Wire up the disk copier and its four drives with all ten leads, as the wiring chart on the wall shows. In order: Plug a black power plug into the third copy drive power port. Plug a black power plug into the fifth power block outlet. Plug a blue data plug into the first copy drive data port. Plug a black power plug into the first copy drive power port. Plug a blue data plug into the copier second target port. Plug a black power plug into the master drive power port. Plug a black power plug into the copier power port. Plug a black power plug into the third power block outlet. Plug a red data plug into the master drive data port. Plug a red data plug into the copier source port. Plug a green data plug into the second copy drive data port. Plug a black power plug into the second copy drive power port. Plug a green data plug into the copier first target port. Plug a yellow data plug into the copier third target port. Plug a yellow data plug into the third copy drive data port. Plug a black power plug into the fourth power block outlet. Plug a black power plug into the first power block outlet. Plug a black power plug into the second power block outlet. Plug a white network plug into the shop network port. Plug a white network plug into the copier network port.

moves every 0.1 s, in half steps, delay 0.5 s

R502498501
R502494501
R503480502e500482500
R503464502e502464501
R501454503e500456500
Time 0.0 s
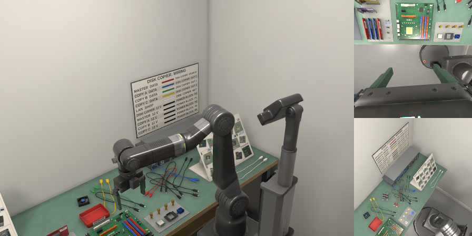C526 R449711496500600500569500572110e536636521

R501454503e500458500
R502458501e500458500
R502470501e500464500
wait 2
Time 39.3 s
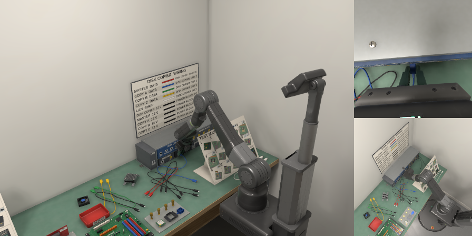C526 R496788698473591531576500565015e534662626

hold
R503498495
R503498495501500498510
R502498496
R501498498498498499500
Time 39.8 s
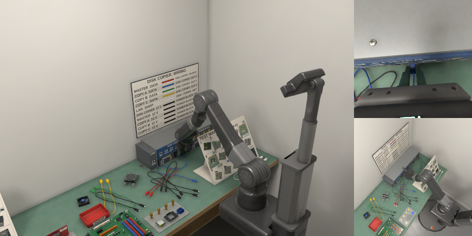C526 R496788698472590533576500565015e534661626

hold
hold
hold
hold
R500498500
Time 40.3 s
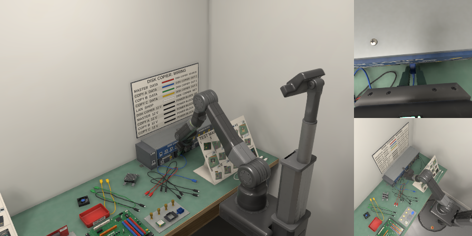C526 R496788698472591532576500565015e534661626

hold
hold
hold
R507472479498496499500
R511448456496490495500
R503446432490476488500
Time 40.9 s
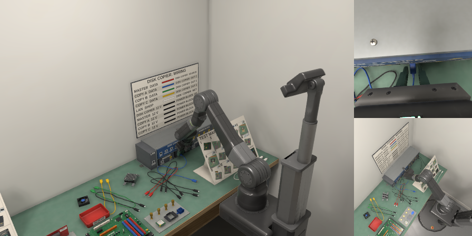C526 R496788698473591532576500565025e534661626

R493462413484464483500
R482474403484456483500
R475484400489454483500
R469494399492454485500
R464502399493454487500
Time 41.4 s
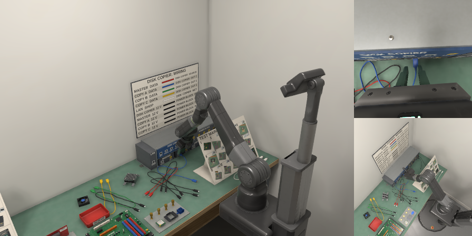C526 R497780689474593526569499572025e537654620

R464504400494454486500
R463504402496454487500
R463504402497454487500
R464504403498454486500
R467502411500458487500
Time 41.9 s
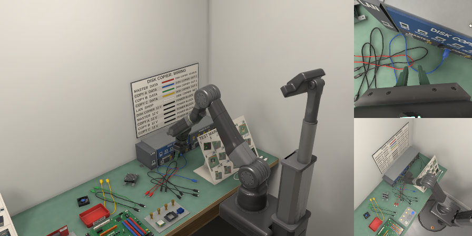C526 R490776662481598507533499594025e533648608

R471502425500464491500
R483502451499476493500
R494500477499488497500
R499500493
R501498498
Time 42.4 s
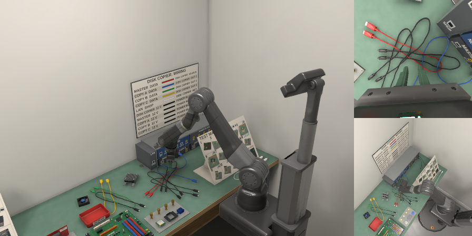C526 R479778636494600500491499600025e525647595

R501498498500500500500
hold
hold
hold
hold
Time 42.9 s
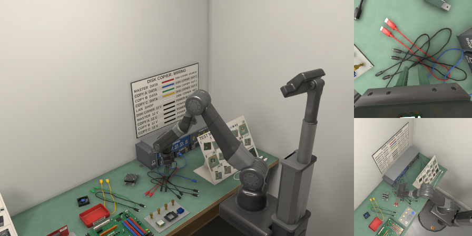C526 R476778630497600499479500598025e522648591

hold
R504500502
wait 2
R503498499
hold
R503498499500496500496
R500496496497484505500
R500496491497470510500
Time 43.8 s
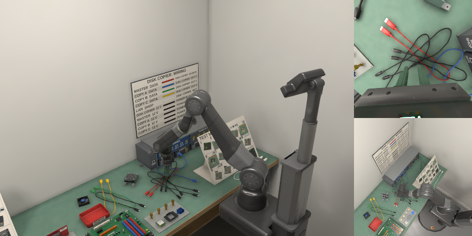C526 R476778630497600499479500598025e522648591

R499496488495458513500
R498494486493452514500
R498494486491452513500
R499494484491452513500
R501494485489452512500
R502494483487452511500
R502494483488452510500
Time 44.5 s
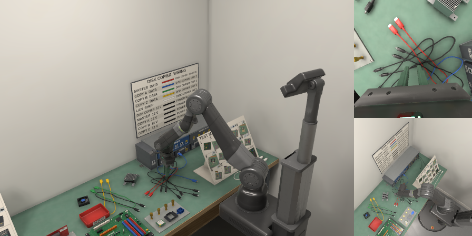C526 R476778628490599495455500589021e524646592

R502494483486452509500
R502496483485450508500
R503504481486452506500
R503522477487456504500
R501538476487462503500
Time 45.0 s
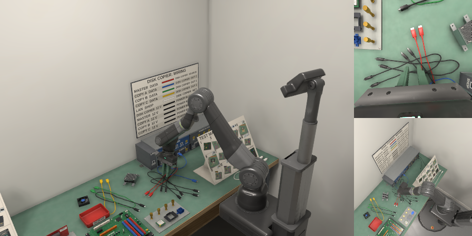C526 R475776623485596477417500556021e526647595

R502532483490476502500
R503516490497490501500
R505506496500496500500
hold
hold
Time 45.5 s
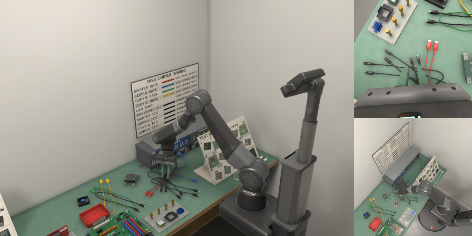C526 R475781617494591460401500516021e520654600

hold
hold
R501522489506492501500
R500544482511484501500
R500550482509484500500
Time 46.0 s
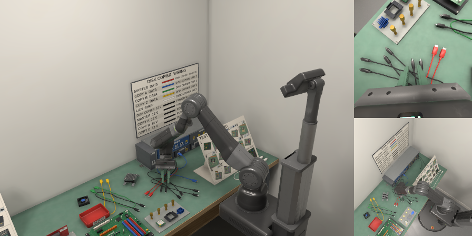C526 R475783616496591458401500511021e518656600

R500544491506490501500
R502528496
R503512499502500501500
hold
hold
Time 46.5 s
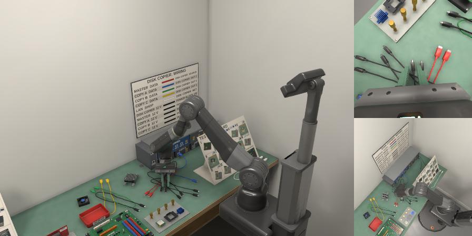C526 R475791614499593463400500502021e513659599

R503500499500500500479
hold
hold
hold
hold
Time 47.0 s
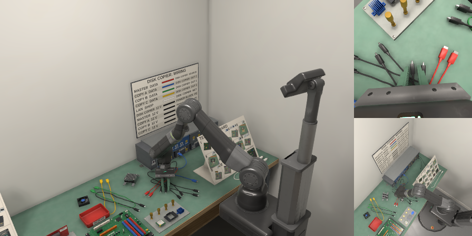C526 R475795613499593464400500500020e511661599

hold
hold
hold
R503468508502512501500
R504438518504524500500
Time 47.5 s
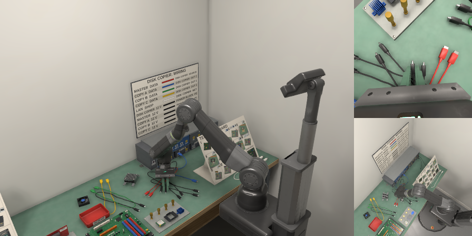C526 R475795613500593464400500500010e511661599

R508430529504536500500
R510440537505548498500
R513454545505552498500
R516468548504552497500
R516482551503554499500
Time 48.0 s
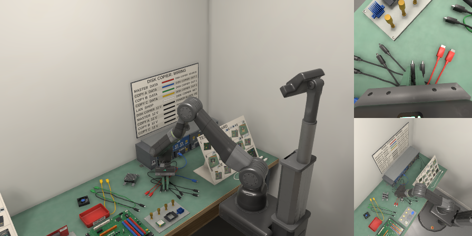C526 R475788615496594466400500509010e516656598

R518492552503554499500
R520496553501552498500
R519498555501552498500
R519498555503552499500
R520498553503554499500
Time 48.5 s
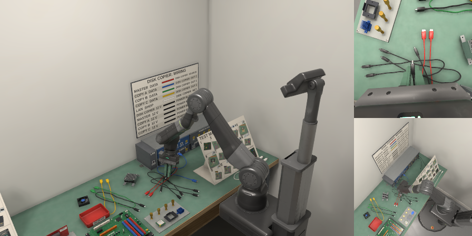C526 R478777627483595475416500555010e527648599

R522498554501554498500
R522498554501552498500
R522498554501552498500
R522496554501554498500
R524496555501554498500
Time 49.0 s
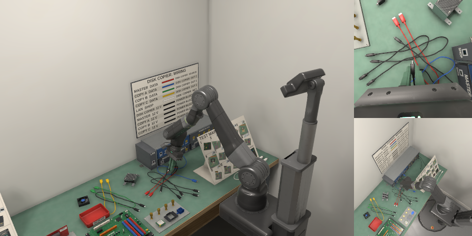C526 R484777644474596488459500591010e532647604

R524498555501552498500
R525500556501552498500
R528500559501554498500
R537502568502552501500
R549506579503550504500
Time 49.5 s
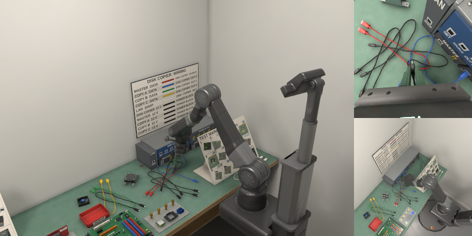C526 R490777659473596502508501600010e535647608

R561512587503546504500
R566514590504540505500
R567514588504536505500
R563516588506532505500
R536534579512522511500
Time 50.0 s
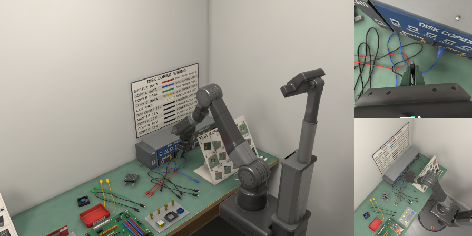C526 R500778679476596515554501584010e538649615

R505546565518512514500
R494534538513504509500
R494514512
R497504501
R498502499
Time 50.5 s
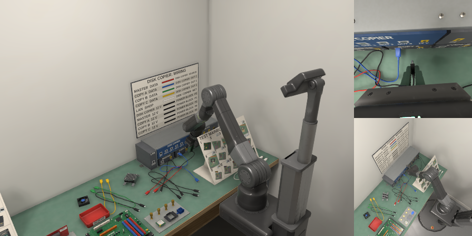C526 R514784700476593526575501566010e544656628

hold
hold
hold
hold
hold
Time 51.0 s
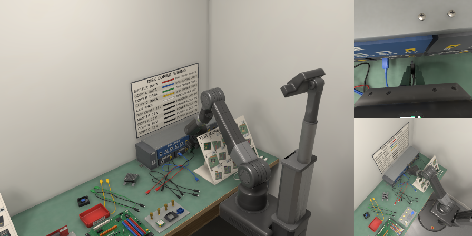C526 R513789706473591532576500565010e543661633

R499498497
hold
R499498497
hold
hold
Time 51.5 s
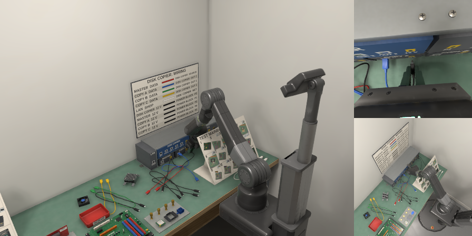C526 R513789706473591532576500565010e543661633

R497496501
R495494504502502501500
R492496507
R491498509
R489498512
R486498513
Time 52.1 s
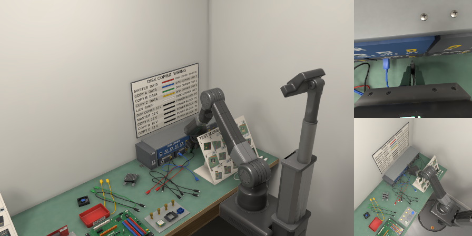C526 R513789706473591532576500565010e543661633

R485498517
R485498517
R485498517
R487498511
hold
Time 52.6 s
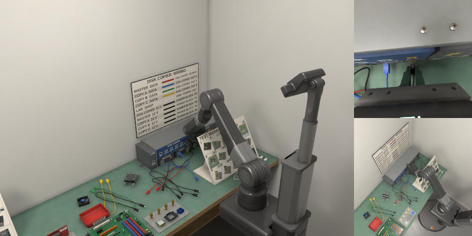C526 R511789708473591532577500564010e542663633

hold
R496498503
R503498495
R504498493
hold
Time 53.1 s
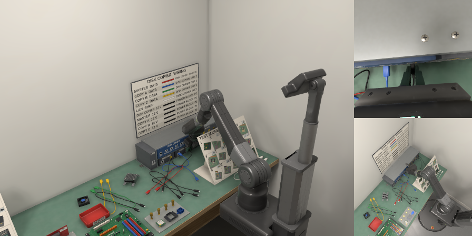C526 R510789709474591531577500564010e541664634

hold
R500496496499500502510
R499496497
R499496497500498500500
hold
hold
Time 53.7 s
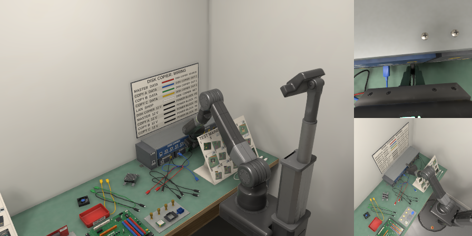C526 R510789709473590533577500564010e542663633

R501500498
hold
hold
hold
R513470484500500500506
R525442468
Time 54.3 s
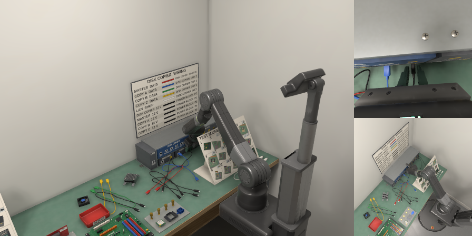C526 R510788709472590533576500565020e542663633

R533436454500490500500
R529450448500478500500
R513472457502464501500
R497490467502454501500
R490498472500450500500
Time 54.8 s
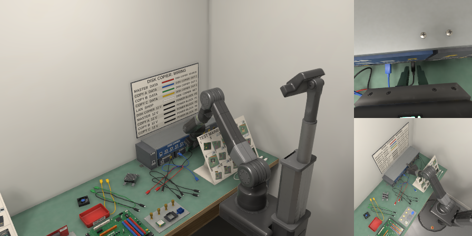C526 R513782706472590533576500565026e545657630

R490498472499448502500
R493498470499448502500
R495500466499448502500
R497498462501448503500
R500498462501450503500
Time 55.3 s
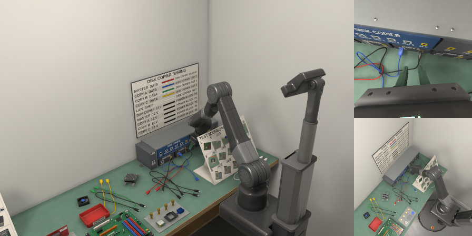C526 R515776695462590522550500587026e551650625

R503498459500450500500
R503498459500450500500
R503498459499448502500
R502498461499448502500
R502498461499450502500
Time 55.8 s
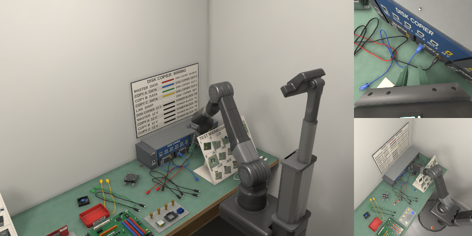C526 R513776685454589499498500600026e554651627

R503498459499450502500
R505500460499450502500
R507500461499450502500
R507498461500450500500
R506498462500450500500
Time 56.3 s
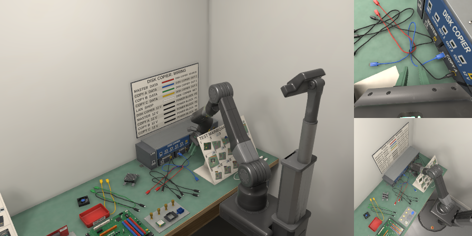C526 R514775676458589480456500590026e553652628

R506498462497450501500
R508498463497450501500
R508498462500450500500
R508500462500450500500
R507502461498450499500
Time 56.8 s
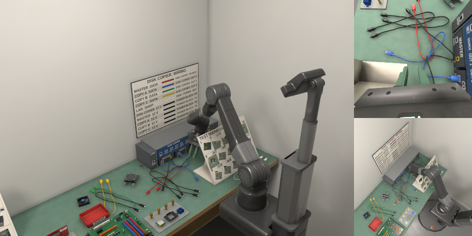C526 R515776665472588462419499559026e549653628

R507504461498450499500
R509512455498450499500
R510520449498452499500
R510526446498456499500
R509528448500462500500
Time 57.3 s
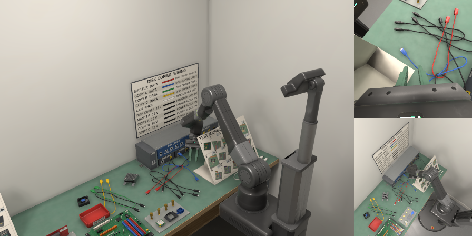C526 R517776654495587452400500509026e542654625

R507522465500476500500
R504510484500488500500
R503502495
R502500496500498500500
hold
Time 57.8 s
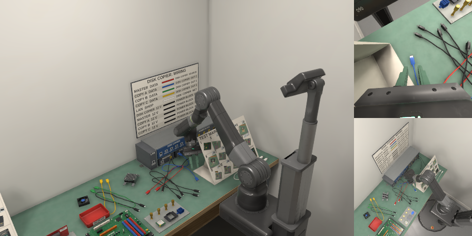C526 R519782642514587452404500471026e534656620

hold
hold
hold
R505520491
R510540485
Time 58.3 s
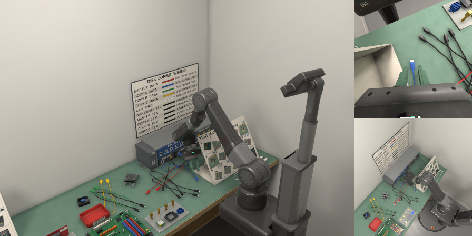C526 R519783640517587453406500465026e532656619

R509548487
R506544492
R503528495
R501510498499500502500
hold
hold
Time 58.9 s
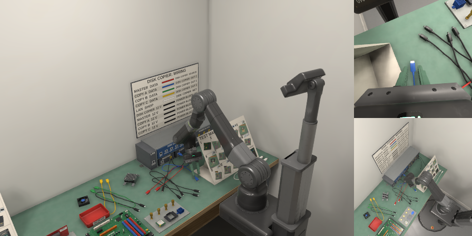C526 R521790638517587453406500466026e530660621

R501500498500500500474
hold
hold
hold
hold
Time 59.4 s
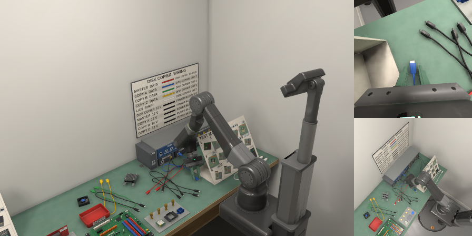C526 R521794638517586453406499466026e529662623

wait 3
R498464508498502499500
R495430522496506498500
R489416539496516498500
R482420549495526497500
R479444545496538500500
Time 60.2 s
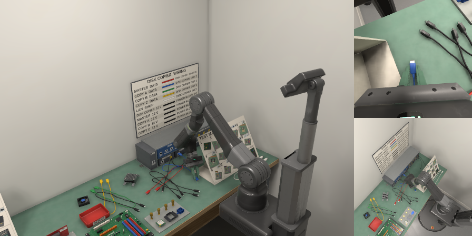C526 R521794638517586453406499466015e529663623

R478472534497548501500
R478486525500552500500
R477492522502552501500
R477494522502552501500
R479494523503552499500
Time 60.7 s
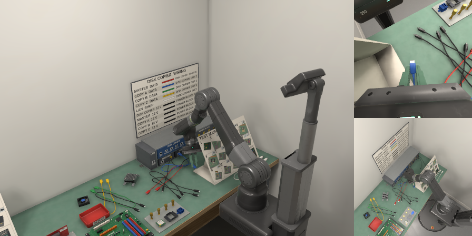C526 R517776648508584447401500485015e537656623

R479494523503552499500
R479494523502552501500
R479494523502552501500
R480494526501552498500
R482494527501552498500
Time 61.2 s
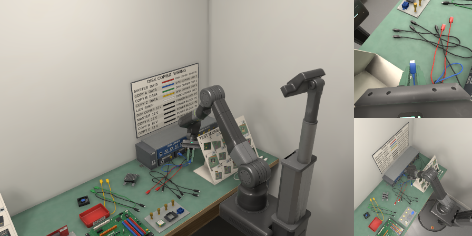C526 R511774655482585450406500534015e543654625

R482494527503552499500
R482494527503552499500
R482494527501552498500
R483494525501552498500
R483494525503552499500
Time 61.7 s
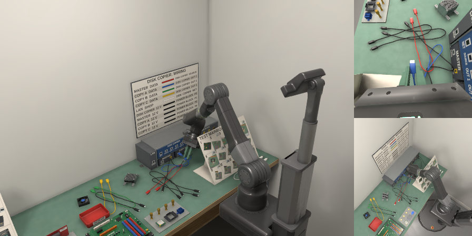C526 R505772662462586466434500575015e548651624

R484492528503552499500
R485494528501552498500
R488494528501552498500
R489494526499550497500
R493494526499552497500
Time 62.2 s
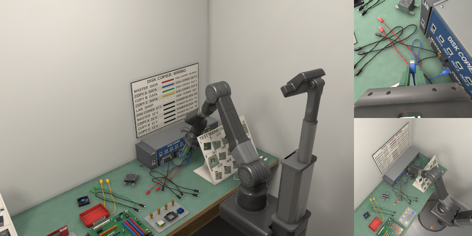C526 R500771670451587489478500598015e549647620

R499496529500552496500
R506498528497552492500
R513500527497552492500
R517502524499552497500
R515504523502548501500
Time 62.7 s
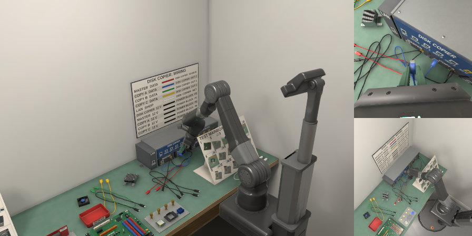C526 R497770678454588513527500596015e547645616

R502506526508538506500
R490506529512526511500
R490504520509514509500
R493500510
R497498505
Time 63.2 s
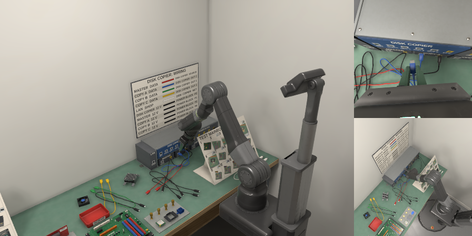C526 R500771687468589532571500571015e543646614

R499498502
hold
hold
R495500504501500498500
R490500511502500496500
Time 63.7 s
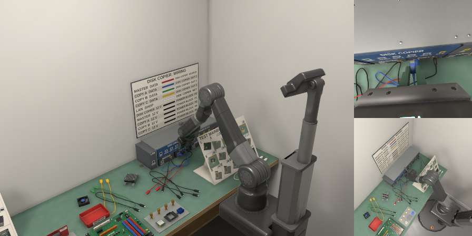C526 R498771691467586540577500564015e540648615

R488500510
R491498509
R489498512
R488500514
R486500515
R485500517
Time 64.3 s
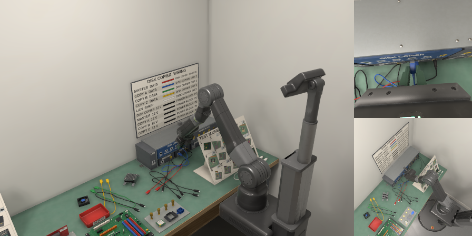C526 R496772693469586540577498564015e539650616

R487500516
R489500512
hold
hold
R495500504
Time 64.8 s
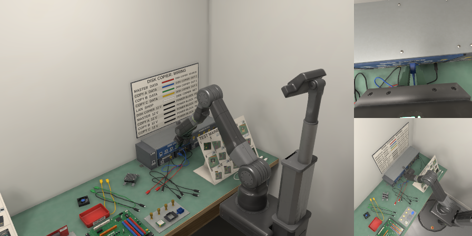C526 R494772695469587539577498564015e538651617

R504500497
R505500496
hold
hold
R502500496498500499510
R501500498
